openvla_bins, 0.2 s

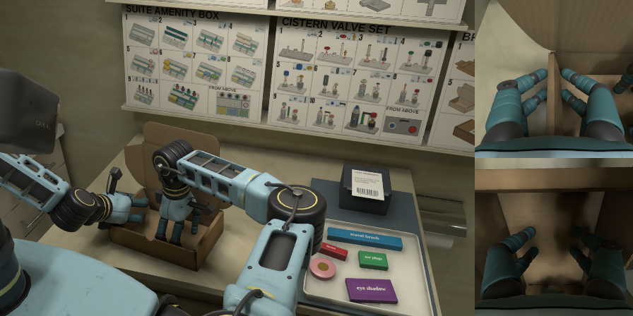R -135 186 940, -2 84 55, -38 50 -78, 52, tips 19 -34 131, 19 34 131, -19 34 131, -19 -34 131. L -253 119 994, 31 8 95, 92 22 -32, 19, tips 19 18 130, 19 -17 130, -19 -17 130, -19 19 130. Base. Camera 690, 2 -84 -55

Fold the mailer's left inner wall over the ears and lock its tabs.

128 128 128 128 128 128 137 128 128 128 128 128 128 128 128 128 128 128 128 128 127 128 126 127 128 114 128 135 129 128 119 129 128 119 129 128 136 129 128 128 128
